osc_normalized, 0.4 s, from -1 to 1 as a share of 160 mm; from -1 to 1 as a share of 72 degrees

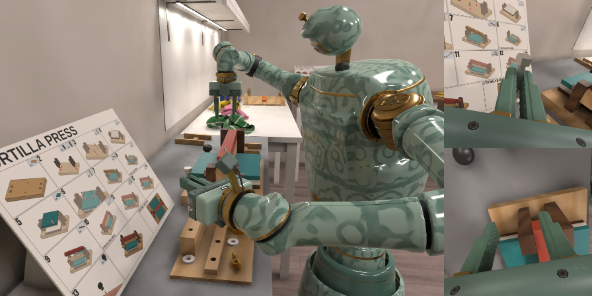R 393 -279 182, 1 0 -100, -96 29 -1, 50. L 565 253 155, 53 -85 1, -85 -53 3, 6. Base. Camera 597 831 397, -16 -94 -29, -99 17 -1

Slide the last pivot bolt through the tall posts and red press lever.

[0.000, 0.000, 0.000, 0.000, 0.000, 0.000, 0.10, 0.001, 0.004, -0.001, 0.000, 0.000, 0.000, 1.00, -0.051, -0.212, -0.091]
